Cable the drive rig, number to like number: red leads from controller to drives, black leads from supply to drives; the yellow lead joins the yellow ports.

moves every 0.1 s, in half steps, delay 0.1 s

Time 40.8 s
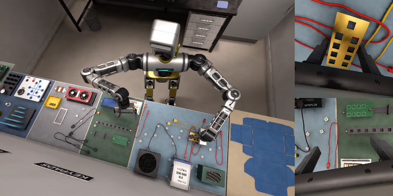C570 R455720296498590456400500505110e398685359 L581770268500600500522500598066e621703327

hold
hold
hold
hold
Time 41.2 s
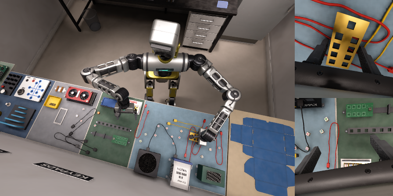C570 R455720296498590456400500505110e398685359 L581770268500600500522500598066e621703327

hold
hold
L502502499499498502500
L503500497499496502500
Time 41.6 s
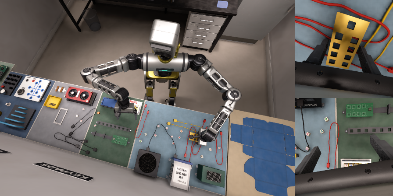C570 R455720296498590457400500505110e398685359 L581770268500600500522500598066e621703327

L503502497498494499500
L502504499
L502504501500498500500
hold
